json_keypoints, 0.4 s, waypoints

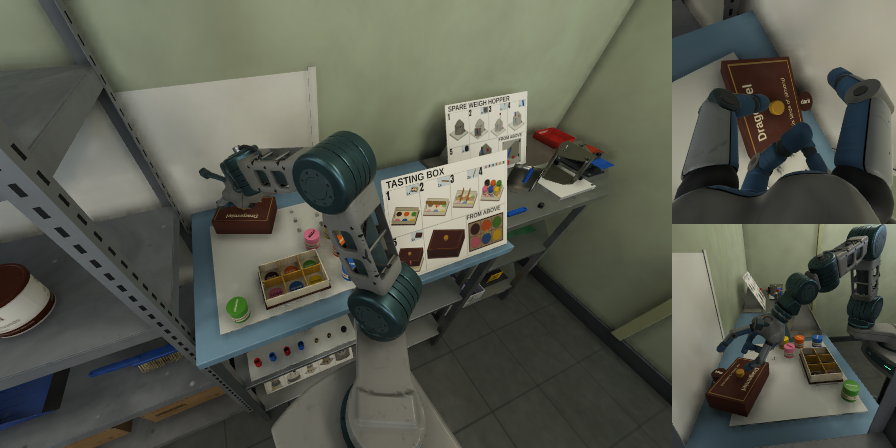R 730 71 133, 64 1 -77, 11 -99 9, 59, tips 0 -39 157, 83 0 158, 0 39 157, 24 0 112. Base. Camera 28 126 672, 62 -33 -71, -47 -88 1
{"arm": {"points": [652.9, 70.7, 224.8, 725.7, 110.5, 129.6, 734.5, 32.3, 136.3], "thumb": [0.0, -39.1, 157.5], "index": [83.0, 0.0, 157.8], "middle": [0.0, 38.9, 157.3], "ring": [24.3, 0.0, 111.7]}, "base": [0.0, 0.0, 0.000]}

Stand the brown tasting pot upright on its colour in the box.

{"arm": {"points": [672.9, 76.5, 212.4, 754.7, 116.6, 124.9, 755.4, 37.6, 125.0], "thumb": [0.0, -38.5, 157.4], "index": [82.9, 0.0, 157.6], "middle": [0.0, 39.1, 157.4], "ring": [24.3, 0.0, 104.3]}, "base": [-0.1, 0.0, 0.000]}
